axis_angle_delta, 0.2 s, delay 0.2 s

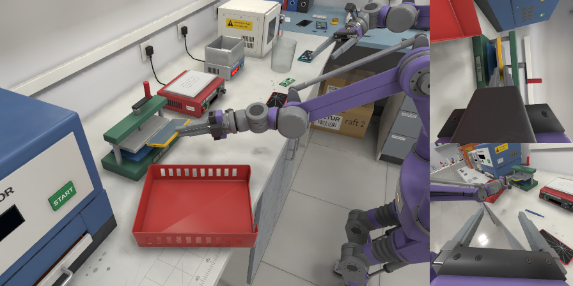R 392 -59 273, 44 82 -37, 78 -55 -31, 80. L 714 356 125, 89 41 -22, 24 0 97, 8. Camera 288 977 670, 35 -70 -62, -90 -44 0

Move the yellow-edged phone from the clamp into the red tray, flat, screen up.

right position: 0.0 0.0 0.0
left position: -3.7 3.7 4.4; rotation: 0.74 -0.39 -0.55 6.8; gripper: 0.0
